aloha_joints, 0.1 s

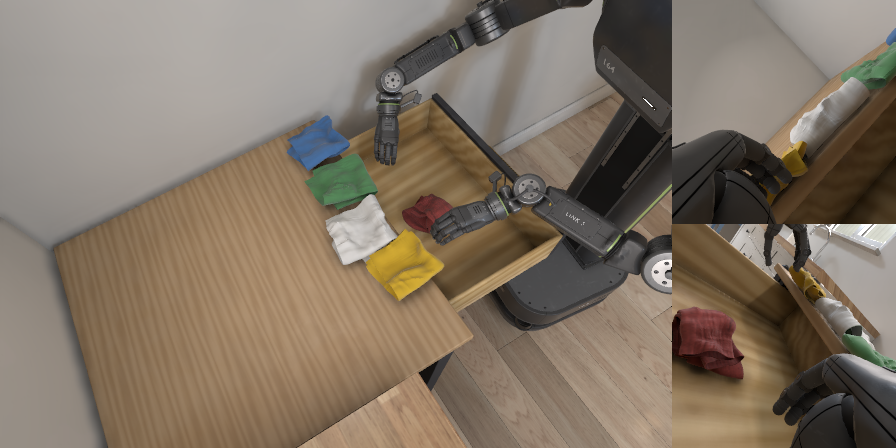R joints 19 42 -24 73 96 -58 -76, 512 -272 760, 12 21 -97, 46 86 24, 29, tips 13 19 105, 18 60 106, 3 60 105, -10 61 102, -23 62 92. L joints 25 25 -62 106 -29 -63 71, 525 32 840, 52 -4 -85, -85 9 -52, 46, tips 13 -10 104, 18 -69 106, 3 -69 105, -11 -69 102, -24 -71 91. Torso joints 734. Base. Camera 873 429 1802, -11 -48 -87, -92 38 -9
[0.440, 0.430, -1.090, 1.850, -0.503, -1.096, 1.233, 0.57, 0.013, -0.010, 0.104, 0.018, -0.069, 0.106, 0.003, -0.069, 0.105, -0.011, -0.069, 0.102, -0.024, -0.071, 0.091, 0.334, 0.726, -0.424, 1.270, 1.670, -1.008, -1.321, 0.36, 0.013, 0.019, 0.105, 0.018, 0.060, 0.106, 0.003, 0.060, 0.105, -0.010, 0.061, 0.102, -0.023, 0.062, 0.092, 0.734, 0.000, 0.000, 0.000]

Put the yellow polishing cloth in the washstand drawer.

[0.400, 0.366, -1.080, 1.768, -0.735, -1.178, 1.379, 0.59, 0.013, -0.009, 0.104, 0.018, -0.069, 0.106, 0.003, -0.070, 0.105, -0.011, -0.069, 0.102, -0.023, -0.071, 0.091, 0.335, 0.726, -0.424, 1.270, 1.670, -1.008, -1.321, 0.36, 0.013, 0.019, 0.105, 0.018, 0.060, 0.106, 0.003, 0.060, 0.105, -0.010, 0.061, 0.102, -0.023, 0.062, 0.092, 0.734, 0.000, 0.000, 0.000]
